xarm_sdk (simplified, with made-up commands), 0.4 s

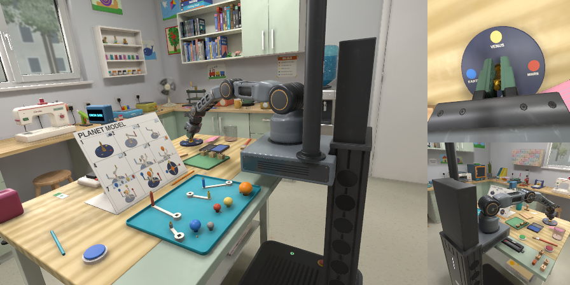R 743 -229 50, 50 -9 -86, -18 -98 0, 10. Base. Camera -201 946 437, 52 -80 -28, -85 -53 -8
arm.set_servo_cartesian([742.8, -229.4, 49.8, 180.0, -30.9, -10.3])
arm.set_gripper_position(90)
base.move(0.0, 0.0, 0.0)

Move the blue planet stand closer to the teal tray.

arm.set_servo_cartesian([742.9, -229.4, 62.7, 180.1, -30.9, -10.3])
arm.set_gripper_position(0)
